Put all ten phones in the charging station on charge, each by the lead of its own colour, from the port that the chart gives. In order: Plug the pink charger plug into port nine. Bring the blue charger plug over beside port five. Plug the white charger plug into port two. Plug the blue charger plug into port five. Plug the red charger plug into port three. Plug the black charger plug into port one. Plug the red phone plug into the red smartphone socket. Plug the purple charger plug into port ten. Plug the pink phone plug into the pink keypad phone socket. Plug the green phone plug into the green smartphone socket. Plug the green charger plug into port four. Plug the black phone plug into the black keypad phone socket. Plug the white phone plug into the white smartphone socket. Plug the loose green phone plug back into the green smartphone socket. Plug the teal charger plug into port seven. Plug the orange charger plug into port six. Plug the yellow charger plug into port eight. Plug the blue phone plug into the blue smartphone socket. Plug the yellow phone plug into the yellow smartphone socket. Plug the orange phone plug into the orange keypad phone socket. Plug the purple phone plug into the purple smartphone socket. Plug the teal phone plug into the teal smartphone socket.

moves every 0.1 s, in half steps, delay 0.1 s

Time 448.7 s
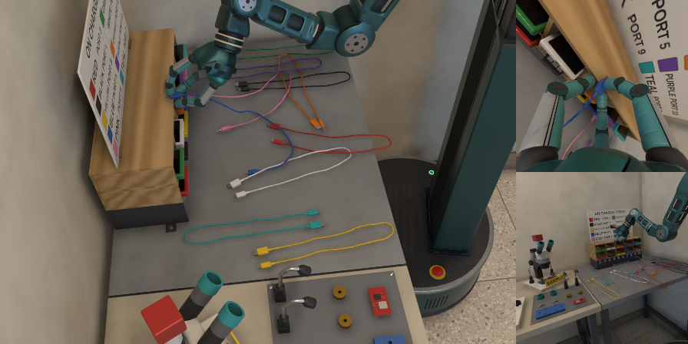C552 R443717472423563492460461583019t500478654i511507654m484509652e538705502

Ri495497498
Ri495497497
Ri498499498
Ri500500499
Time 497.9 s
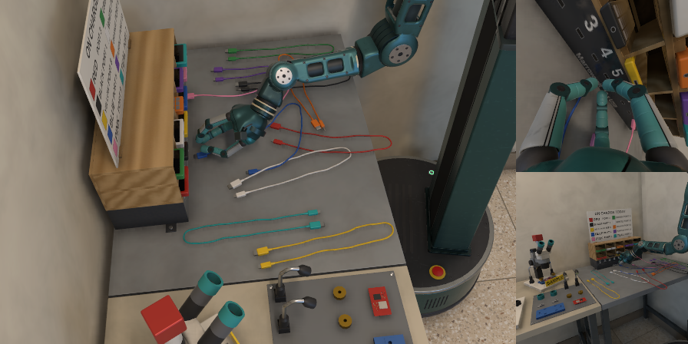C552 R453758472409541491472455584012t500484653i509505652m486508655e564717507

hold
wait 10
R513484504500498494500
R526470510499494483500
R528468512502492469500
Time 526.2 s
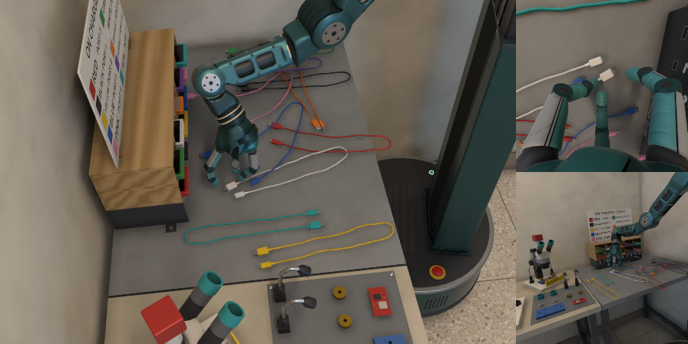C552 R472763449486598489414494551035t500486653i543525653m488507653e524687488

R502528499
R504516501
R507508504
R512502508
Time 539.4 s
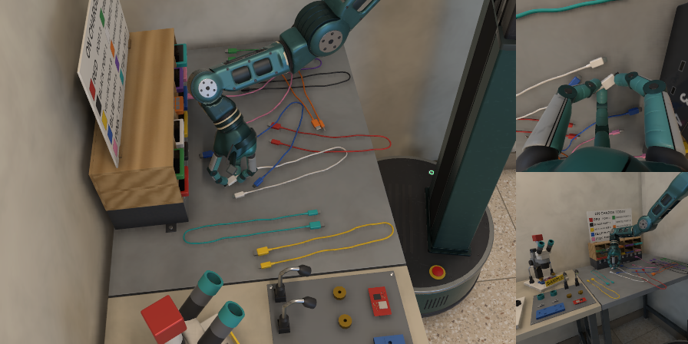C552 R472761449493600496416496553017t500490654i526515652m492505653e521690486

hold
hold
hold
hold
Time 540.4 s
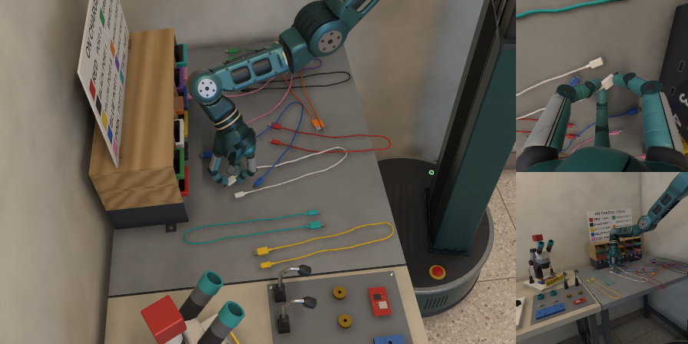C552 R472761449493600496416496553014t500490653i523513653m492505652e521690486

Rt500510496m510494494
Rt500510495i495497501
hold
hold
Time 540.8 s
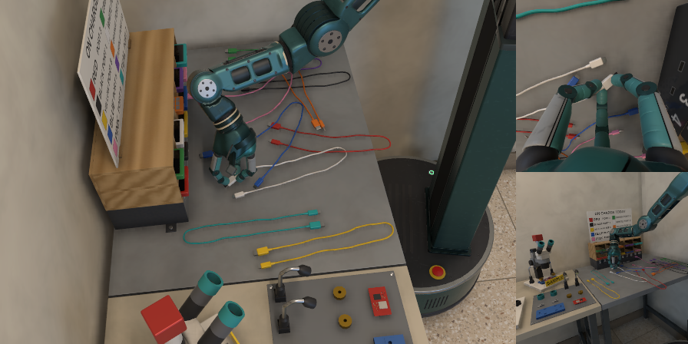C552 R472761449493600496416496553012t500491653i522512656m492505652e521690486

hold
hold
hold
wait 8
R500482500498500506500
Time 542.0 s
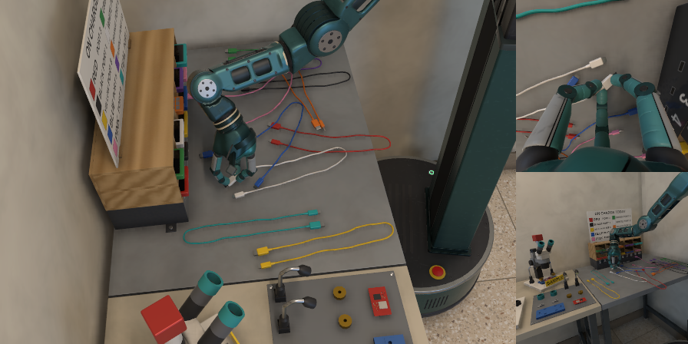C552 R472761449493600496416496553012t500491653i521512656m492505652e521690486

R498468499494502515500
R500470500490502526500
R502478501487504538500
R499472498484508550500
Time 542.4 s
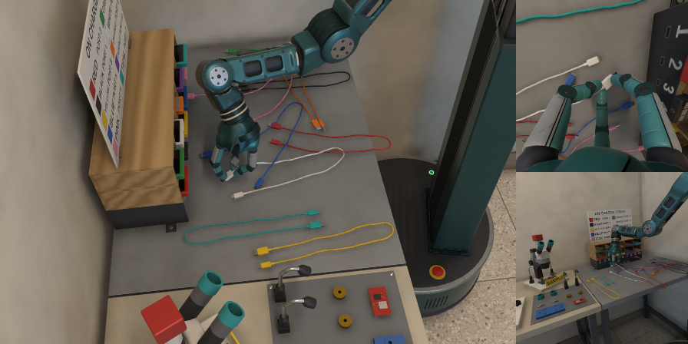C552 R471754448471595489419482556012t500491653i521512656m492505652e532700490

R493462494482514557500
R488452490481520559500
R483446487481522561500
R475442485481524561500
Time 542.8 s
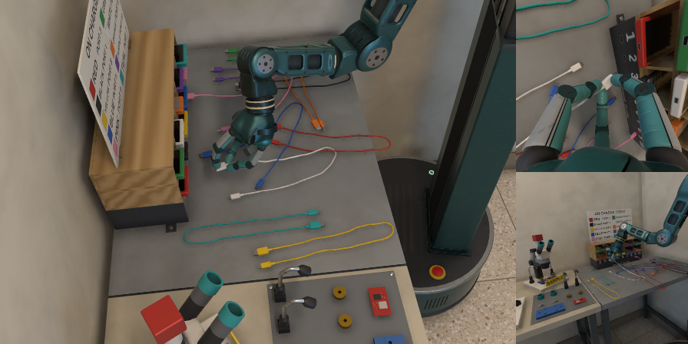C552 R468745446437576484438462569012t500491653i521512656m492505652e551711496

R471440484479524561500
R463438483480522557500
R457440484483520551500
R454456485488514534500
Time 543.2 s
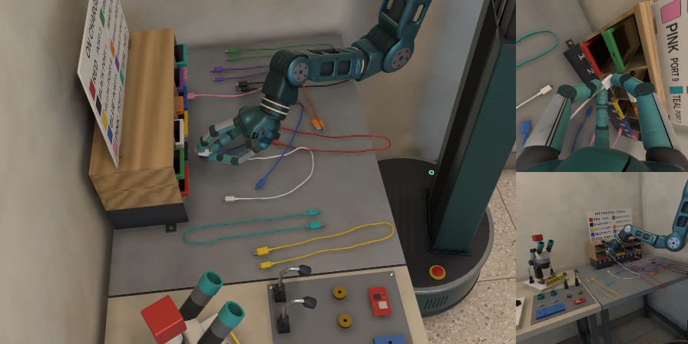C552 R459731443410542489468453583012t500491653i521512656m492505652e560714498

R459480491495506517500
R472494496498502508500
hold
R500500500
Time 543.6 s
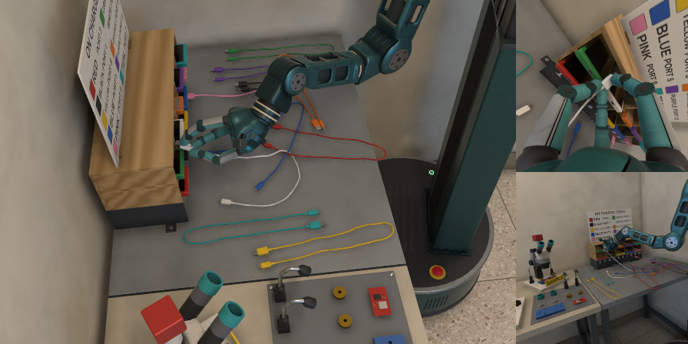C552 R454728442406534491475453585012t500491653i521512656m492505652e558713497

hold
hold
hold
hold
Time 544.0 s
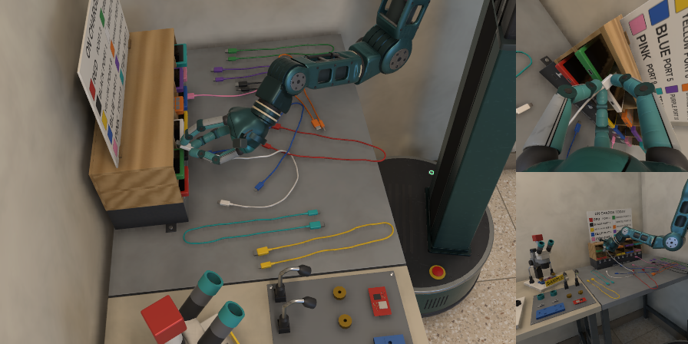C552 R454728442406534491475453585012t500491653i521512656m492505652e558713497

hold
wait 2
R492498500
R484494498
R488490499
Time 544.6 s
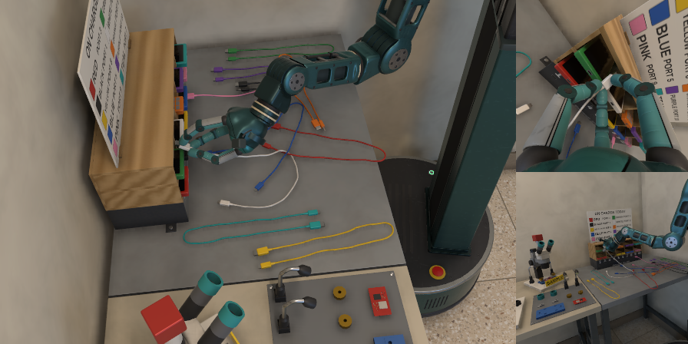C552 R452727442406534491475453585012t500491653i521512656m492505652e557713496

R498486499
R506484502
R508484500t500501500m503498499
R506482500t500501499m506497498
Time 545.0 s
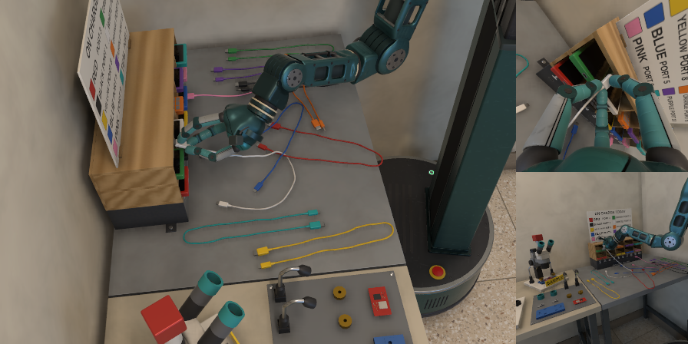C552 R453725442407534491474453585010t500491653i518510655m491505652e556713496

R504482499m508496497
R504482501t500504497m509495496
R502484501t500507496m510494494
R502488501t500509495
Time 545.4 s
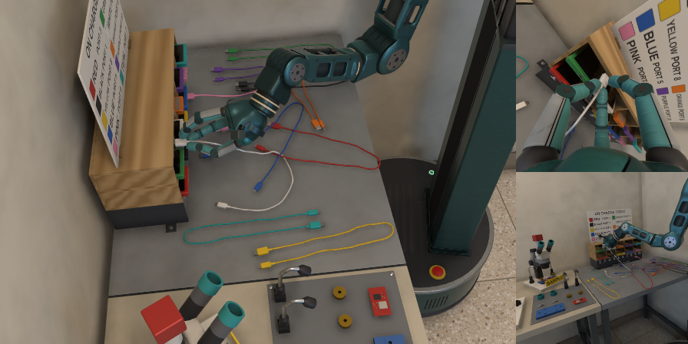C552 R454721442407534491474453585010t500489653i518510655m492504653e556713496

hold
R500496500
hold
R500498500
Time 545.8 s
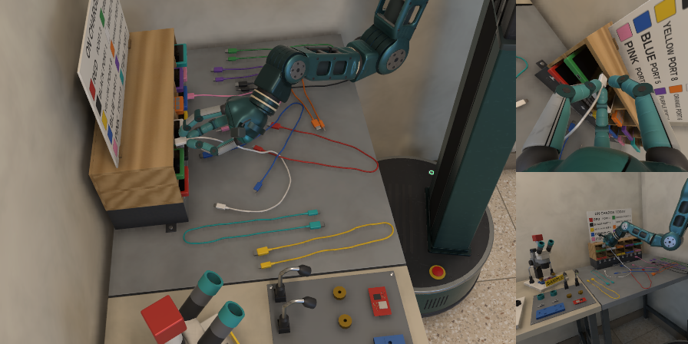C552 R454720442407534491475453585010t500490652i518510655m492505653e556713496

hold
hold
hold
hold
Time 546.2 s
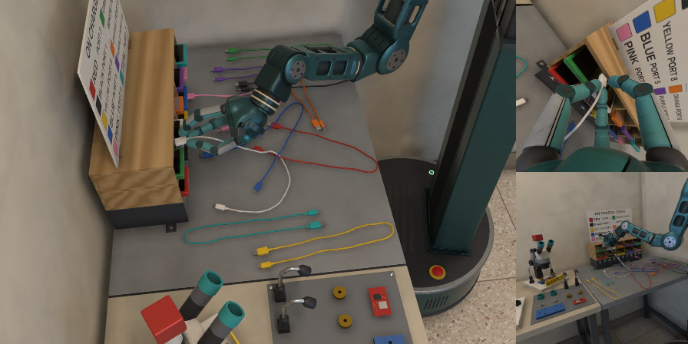C552 R454720442407534491475453585010t500490652i518510655m492505653e556713496

hold
hold
hold
hold
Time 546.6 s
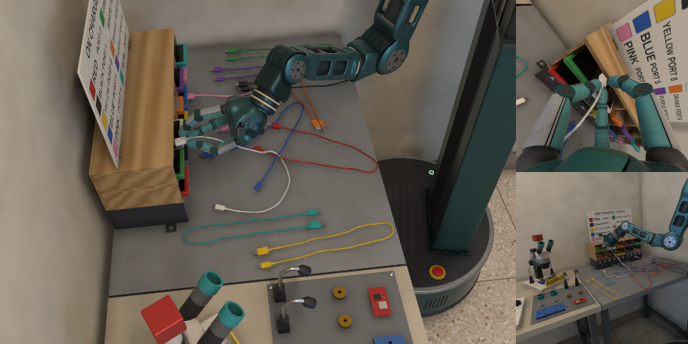C552 R454720442407534491475453585010t500490652i518510655m492505653e556713496

hold
hold
hold
hold
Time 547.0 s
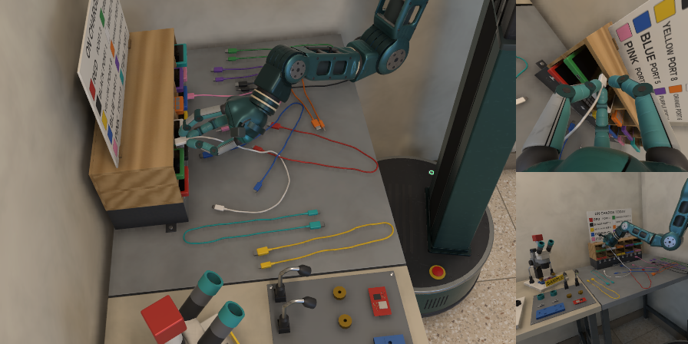C552 R454720442407534491475453585010t500490652i518510655m492505653e556713496

hold
hold
hold
hold
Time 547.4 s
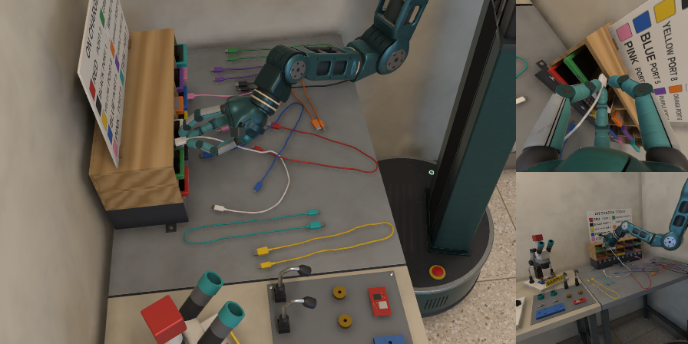C552 R454720442407534491475453585010t500490652i518510655m492505653e556713496

hold
hold
hold
hold
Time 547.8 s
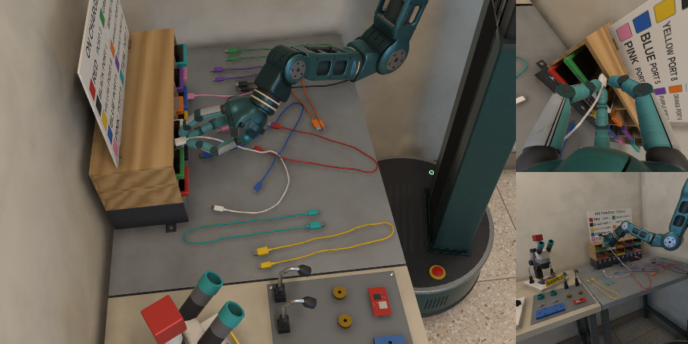C552 R454720442407534491475453585010t500490652i518510655m492505653e556713496

hold
hold
Rt500503501i493496499m504498497
Rt500504501m505497497
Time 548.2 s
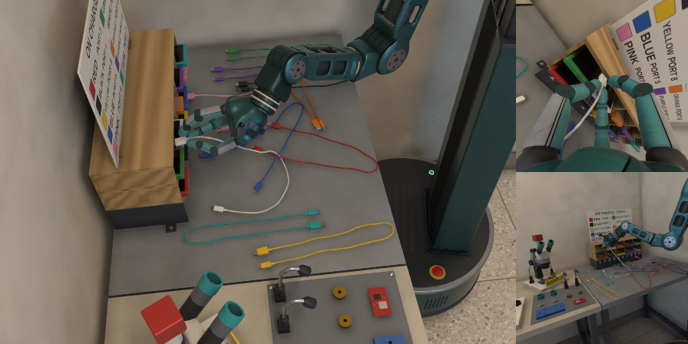C552 R454720442407534491475453585009t500490653i516509655m492505653e556713496

Rt500505500i493496498m506496496
R500500500t500506498i494497498m509495495
Rt500506496m510494494
R500500500502500501500t500504495
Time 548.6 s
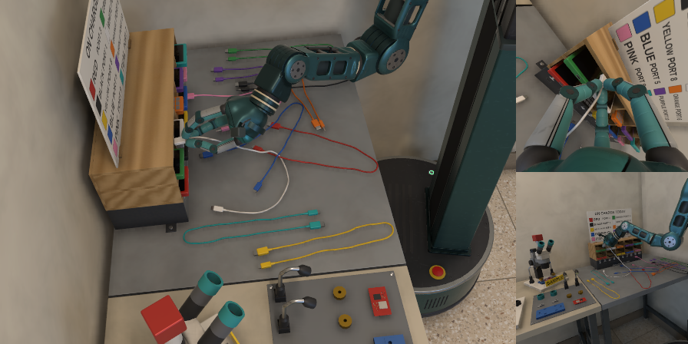C552 R454720442406534491475453585003t500491654i509505653m491505653e556713496

hold
hold
hold
hold
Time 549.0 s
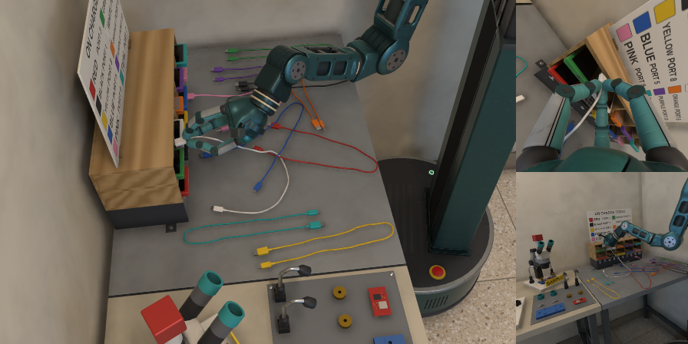C552 R454720442406534491475453584002t500490652i508505653m492504652e556713495

hold
hold
hold
hold
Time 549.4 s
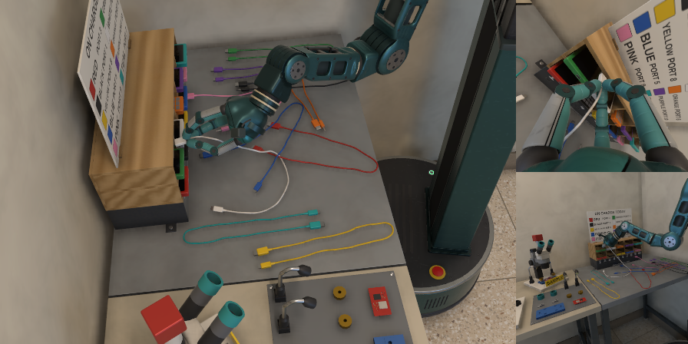C552 R454720442406534491475453584002t500490652i508505653m492504652e556713495

hold
hold
hold
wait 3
R504502501
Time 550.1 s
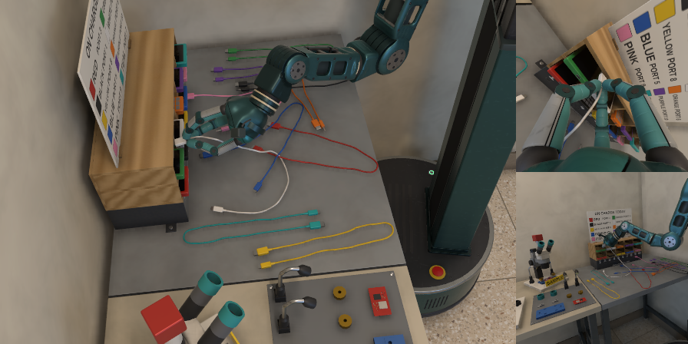C552 R454720442406534491475453584002t500490652i508505653m492504652e556713495

R508504500
R506504500
Rt500502501m503499499
Rt500503501i498499499m504498498
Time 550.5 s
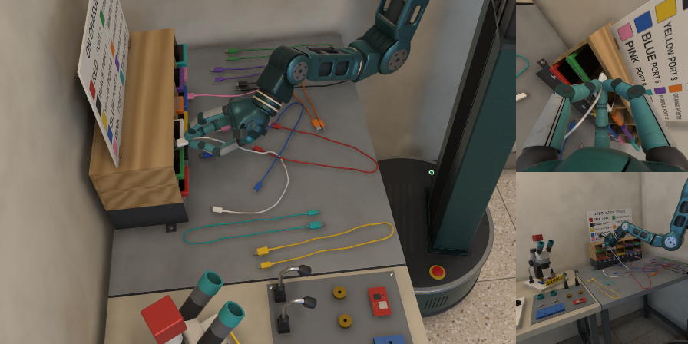C552 R455721442406534491475453584002t500490652i508505653m492504652e557713496

Rt500505501i497498499m506496496
Rt500506499m508495495
R504504501t500507497i496498498m509495494
R517520505t500506495i495497497m510494494
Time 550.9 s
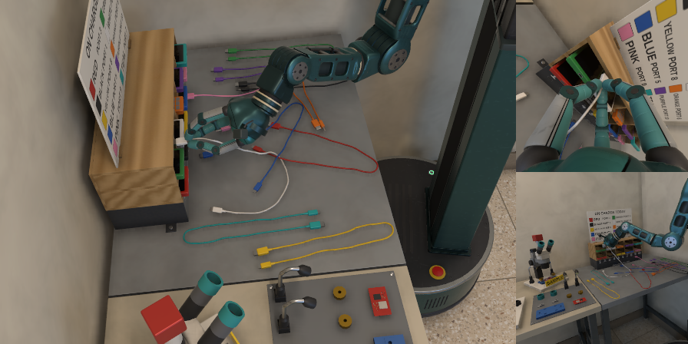C552 R455721442406534491475453584001t500491655i508505653m492505653e557713496

R529542506499498502500
R526566505496496505500
R513580504496496507500
R505586504495498511500
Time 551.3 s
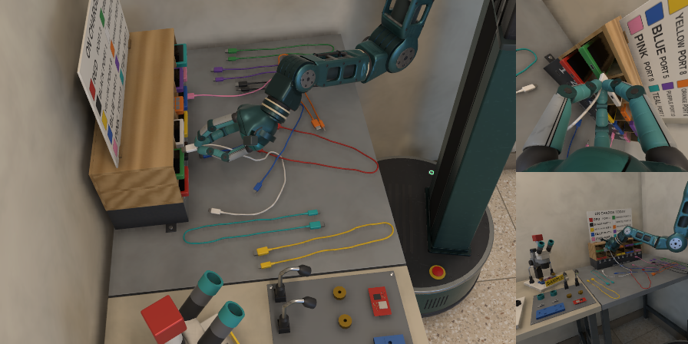C552 R459731443406531489474453585001t500491653i508505653m493504652e564715500

R501592502496500513500t500502499i499500500m503498498
R499588502499502512500t500503499
R499584502502502509500t500505498m504497497
R495572503503502505500t500506497m506496496
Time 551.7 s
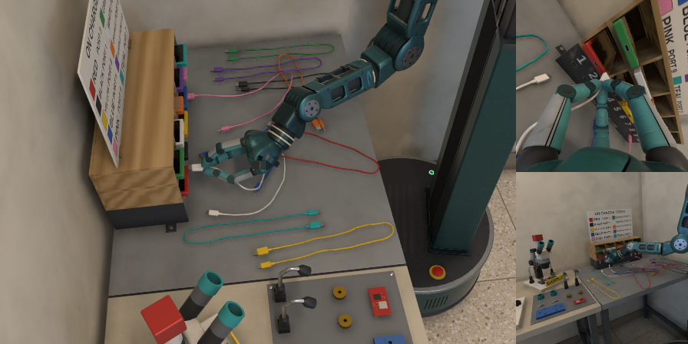C552 R459752443403523489479452585002t500490653i508505653m493504652e565715501

R491558502504502501500t500508496m507496495
R494532500t500509495m508495495
hold
hold
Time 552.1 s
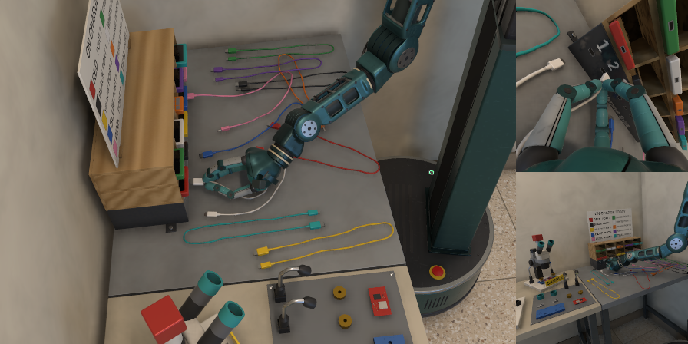C552 R458760444403522491481451585001t500491653i508505653m493504652e562715499

hold
hold
hold
hold
